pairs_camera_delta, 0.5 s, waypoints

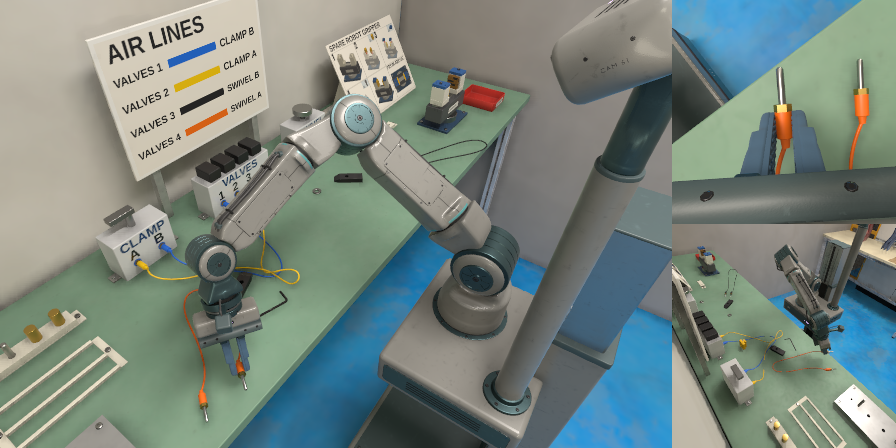R -181 263 836, 14 92 36, -92 25 -29, 13. Base. Camera 810, 0 -75 -66

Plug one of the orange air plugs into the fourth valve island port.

position x=-70 y=-137 z=+18 rotation rx=+0.5 ry=+23.2 rz=+20.9 grip=-13 | base forward=+0 left=+0 turn_left=+0.0
